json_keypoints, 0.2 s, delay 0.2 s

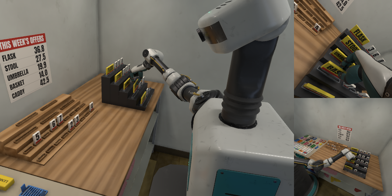R 438 -756 161, 6 -14 -99, 100 0 6, 4, tips 14 36 124, 24 54 126, 6 55 125, -10 43 55, -22 41 51. Base. Camera 143 340 619, 17 -88 -44, -97 -23 9
{"arm": {"points": [430.4, -740.0, 280.0, 426.0, -756.3, 160.6, 449.5, -756.3, 162.0], "thumb": [14.4, 36.2, 124.1], "index": [23.8, 54.0, 125.9], "middle": [6.4, 55.5, 125.1], "ring": [-10.0, 43.1, 55.5], "little": [-21.8, 41.5, 50.5]}, "base": [0.0, 0.0, 0.000]}

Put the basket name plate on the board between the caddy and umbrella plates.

{"arm": {"points": [429.5, -742.4, 263.6, 427.6, -759.0, 144.3, 447.5, -759.1, 145.7], "thumb": [16.2, 46.8, 121.1], "index": [22.7, 48.2, 123.6], "middle": [6.0, 50.7, 123.0], "ring": [-10.4, 42.5, 55.7], "little": [-21.1, 40.6, 51.1]}}
